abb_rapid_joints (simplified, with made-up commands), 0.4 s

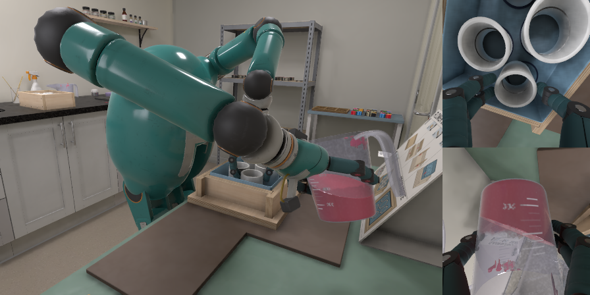R joints 90 81 -100 82 -1 37 -30, 599 -292 1024, 50 73 -47, -85 31 -42, 97, tips 0 -57 146, 12 56 147, -12 57 147. L joints 128 8 -111 79 -51 57 98, 380 -145 938, 0 0 -100, 94 34 0, 58, tips 0 38 146, 12 -37 147, -12 -37 147. Torso joints 481. Base. Camera 631 -789 1214, -46 84 -28, 87 48 3
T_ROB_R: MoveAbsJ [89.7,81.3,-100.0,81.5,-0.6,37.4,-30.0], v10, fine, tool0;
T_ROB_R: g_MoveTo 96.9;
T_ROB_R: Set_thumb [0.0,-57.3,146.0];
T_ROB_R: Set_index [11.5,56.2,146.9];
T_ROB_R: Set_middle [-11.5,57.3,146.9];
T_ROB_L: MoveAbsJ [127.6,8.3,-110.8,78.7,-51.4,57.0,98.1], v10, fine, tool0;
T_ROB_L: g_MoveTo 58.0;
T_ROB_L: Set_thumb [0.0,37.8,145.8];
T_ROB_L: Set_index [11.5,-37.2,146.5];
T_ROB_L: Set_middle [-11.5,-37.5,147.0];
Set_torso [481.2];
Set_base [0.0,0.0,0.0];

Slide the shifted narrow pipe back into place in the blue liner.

T_ROB_R: MoveAbsJ [89.8,81.4,-100.0,81.6,-0.6,37.4,-30.0], v10, fine, tool0;
T_ROB_R: g_MoveTo 82.4;
T_ROB_R: Set_thumb [0.0,-21.3,143.5];
T_ROB_R: Set_index [11.5,24.0,144.9];
T_ROB_R: Set_middle [-11.5,24.6,145.0];
T_ROB_L: MoveAbsJ [127.6,8.3,-110.8,78.8,-51.3,57.0,98.1], v10, fine, tool0;
T_ROB_L: g_MoveTo 35.8;
T_ROB_L: Set_thumb [0.0,2.2,133.4];
T_ROB_L: Set_index [11.5,-9.2,139.5];
T_ROB_L: Set_middle [-11.5,-9.3,139.6];
